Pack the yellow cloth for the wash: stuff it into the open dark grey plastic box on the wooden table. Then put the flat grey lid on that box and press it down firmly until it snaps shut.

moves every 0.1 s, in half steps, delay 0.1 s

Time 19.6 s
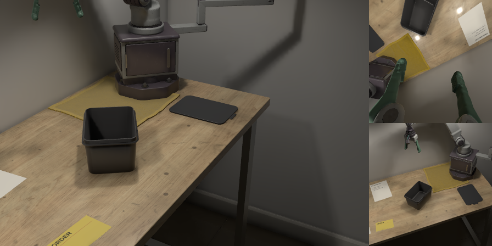C528 R417591572499600500405499470100

hold
R504510510504506499500
R510528524510514498500
R519550541516526496500
R526568556521536496500
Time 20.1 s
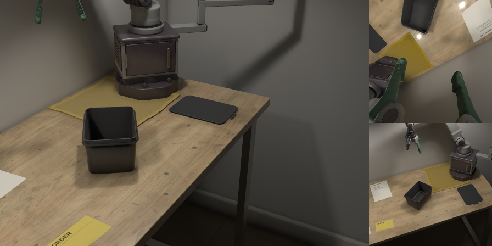C528 R418596575500600504403501477100

R531580569525542494500
R532586573528544494500
R533588575530546493500
R535588573530546493500
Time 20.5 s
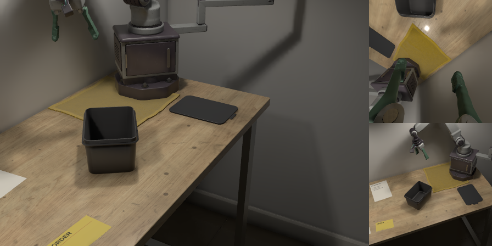C528 R425613590509597522401507509100

R535586573530546493500
R535586573530546493500
R536588572530544493500
R535588570527542493500
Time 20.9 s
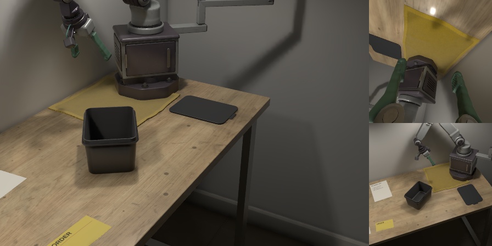C528 R432632605525590536410507544100

R532588568524538493500
R532590565520534494500
R530590560517530494500
R526586553514526494500
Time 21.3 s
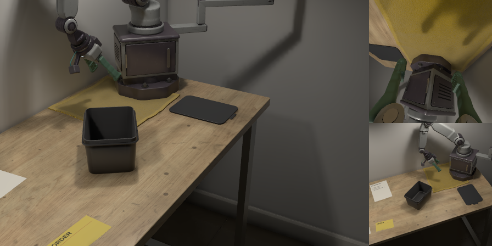C528 R440652620541581542426502568100

R520572542508518494500
R515554531504512496500
R507532518501506499500
R501512507
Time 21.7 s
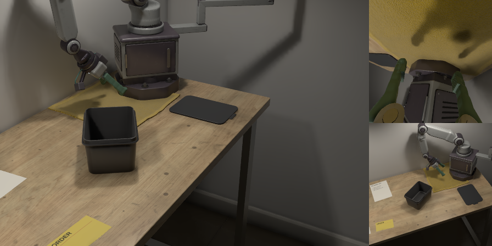C528 R444666628549577541436500576100

hold
hold
R500502500
R500518500
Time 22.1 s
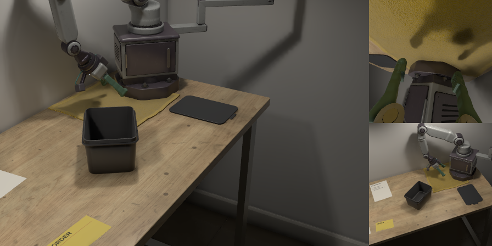C528 R444667629549577541436500577100

R500534500
R501540499
R500538497
R500532500
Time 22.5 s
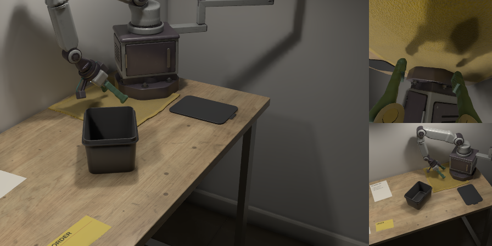C528 R444674629549577541436500576100

R499526501
hold
R500504500
hold
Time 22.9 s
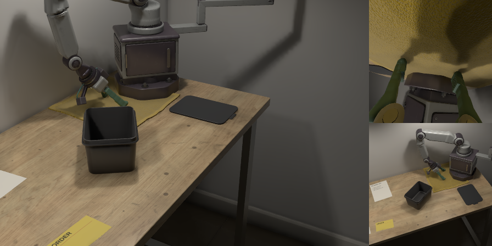C528 R444678629549577541436500577100

hold
R500504500
R500506500
hold
R500504500500500500500
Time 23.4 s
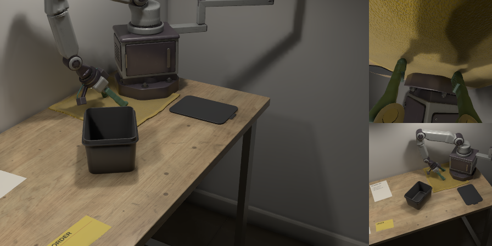C528 R444678629549577541436500577100

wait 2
R500504500500500500490
R500506500500500500490
R500506500500500500490
R499506499499500501490
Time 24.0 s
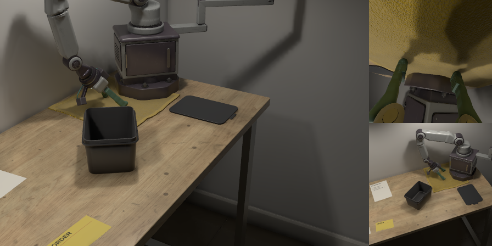C528 R444678629549576542436500576091

R499506499499500501490
R499508499499500501490
R500508500500500500490
R500508500500500500490
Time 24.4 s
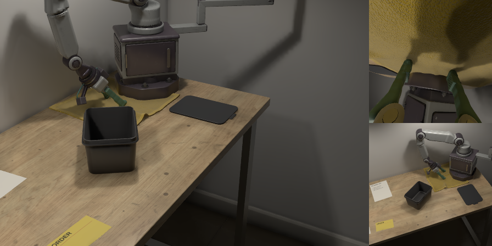C528 R444678629549576542436500576073

R500508500499500501490
R499510499499500501490
R499510499499500501490
R500510500499500501490
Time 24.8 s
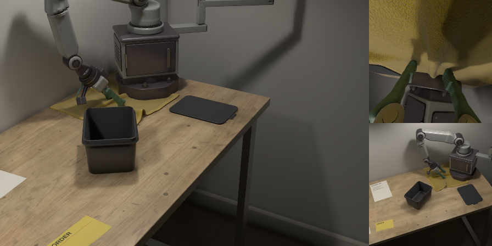C528 R444678629549576542436500576059

R500510500499500501490
R499510499499500501490
R499510499499500501490
R500510500500500500490
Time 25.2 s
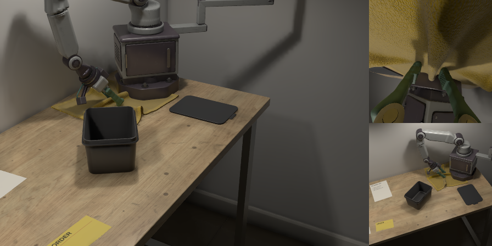C528 R444678629549576542436500576035

R500510500500500500490
R500508500499500501490
R500508500499500501490
R500508500499500501492
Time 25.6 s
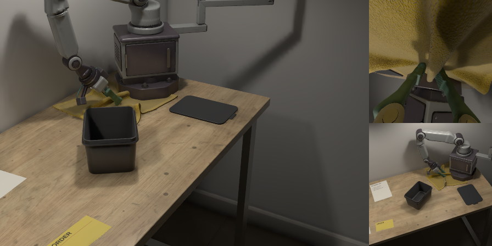C528 R444678629549576542435500576016

R499508499500500500492
hold
hold
hold
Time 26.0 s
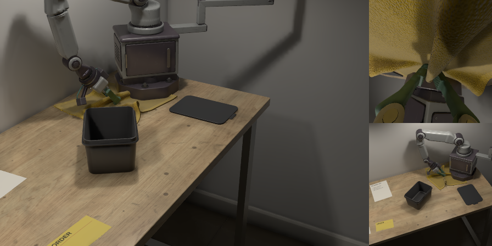C528 R444678629550576542435500576006

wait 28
R497488492497500503500
R496468482497498503500
R493450473499496501500
R490440465499494501500
R487442453497494503500
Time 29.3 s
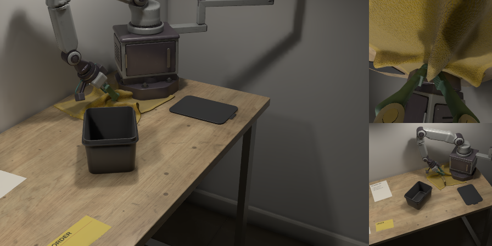C528 R443672625548578541434500575006

R484448445497494503500
R481456434497494503500
R478462425496492504500
R481458425496490504500
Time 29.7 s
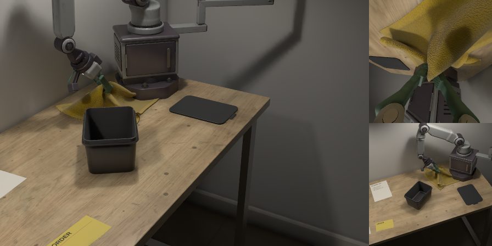C528 R439661614544580542431500572006

R485450429494490503500
R488436438493488504500
R491420449492486506500
R498404462490484507500
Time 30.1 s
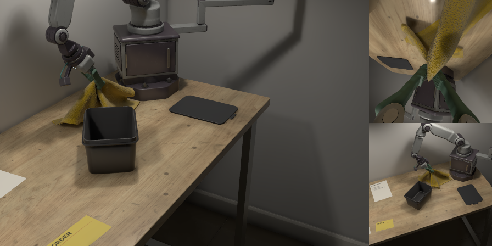C528 R436652600539582542426500568006

R504392467489480506500
R509388465487478507500
R512390456486474506500
R518400442482468507500
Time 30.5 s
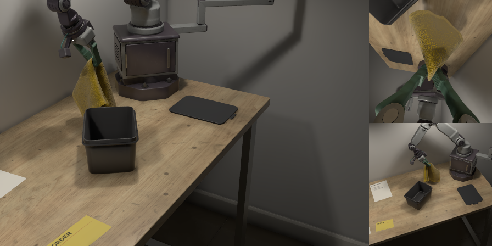C528 R436630591528587540418501557006

R523412425476464507500
R529428411472460506500
R533444401470456505500
R535458392469454506500
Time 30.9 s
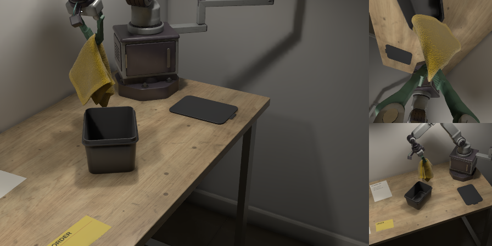C528 R441608575513595529405503532006

R537470391469456506500
R534480402472460503500
R529486416475466503500
R522490435480474503500
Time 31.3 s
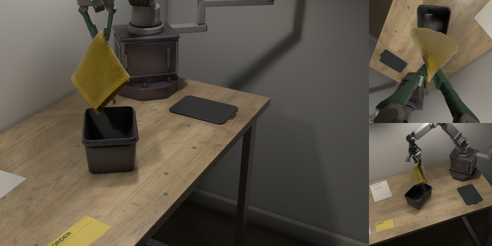C528 R448600553502599510400502500005

R515494453487482502500
R507498476492490500500
R503500491
hold
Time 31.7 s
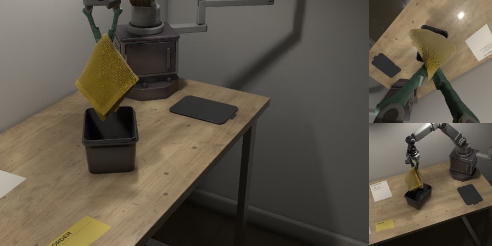C528 R452599543500600500401500485005

hold
hold
hold
hold
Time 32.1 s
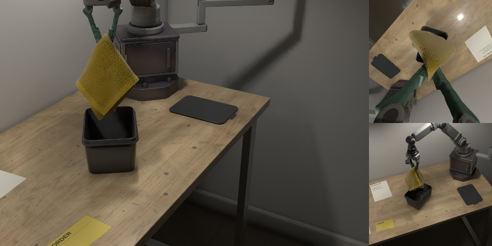C528 R452598542500600500401500485005

hold
hold
hold
hold
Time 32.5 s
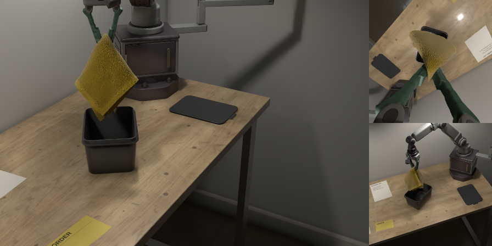C528 R452598542500600500401500485005

hold
R499520501
R499544501
R500568500
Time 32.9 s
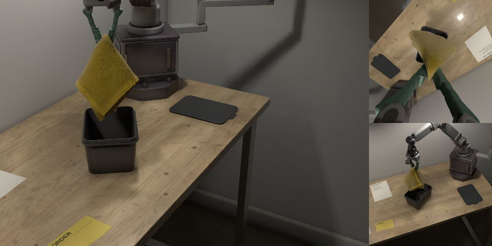C528 R452600542500600500401500485005

R500582500
R500588500
R499588501
R500584500
